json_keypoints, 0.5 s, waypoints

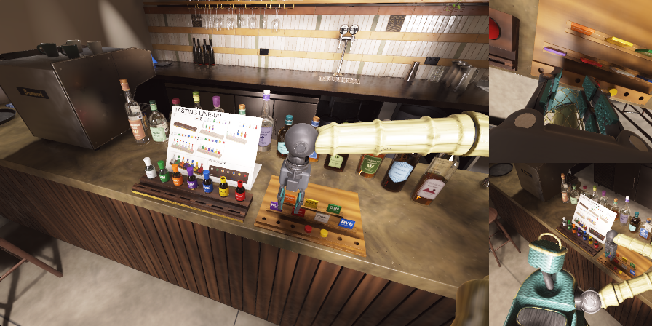R 551 -292 114, 0 0 -100, -57 -82 -1, 40. Base. Head -16 36. Camera 135 -25 617, 78 -22 -59, -27 -96 0
{"arm": {"points": [550.2, -293.0, 233.6, 567.5, -267.9, 113.8, 533.7, -316.9, 113.5]}, "base": [0.0, 0.0, 0.000], "head": [-0.274, 0.631]}

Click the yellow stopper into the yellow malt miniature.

{"arm": {"points": [467.4, -385.0, 194.7, 483.9, -360.7, 74.6, 450.1, -409.8, 74.8]}, "base": [0.1, 0.0, 0.000]}
